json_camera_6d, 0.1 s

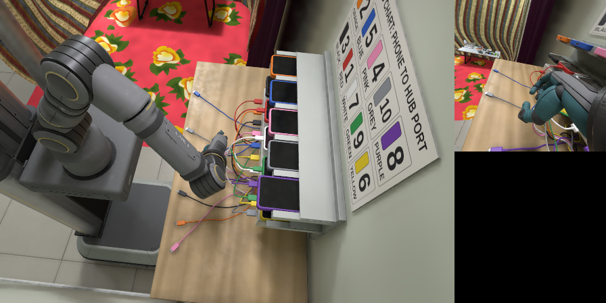R -50 -17 804, -34 4 94, 61 -75 25, 11, tips 14 23 90, 15 56 91, 5 37 62. Base. Camera 832, 4 -46 -89
{"arm": {"position": [-0.050, -0.017, 0.804], "rotation": [-0.719, -0.656, -0.228, 0.607, -0.753, 0.253], "gripper": 0.011, "thumb": [0.014, 0.023, 0.090], "index": [0.015, 0.056, 0.091], "middle": [0.005, 0.037, 0.062]}, "base": [0.000, 0.000, 0.000]}

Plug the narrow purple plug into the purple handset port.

{"arm": {"position": [-0.074, 0.034, 0.829], "rotation": [-0.823, -0.506, -0.257, 0.386, -0.831, 0.400], "gripper": 0.011, "thumb": [0.014, 0.023, 0.090], "index": [0.014, 0.057, 0.091], "middle": [0.005, 0.037, 0.062]}, "base": [0.000, 0.000, 0.000]}
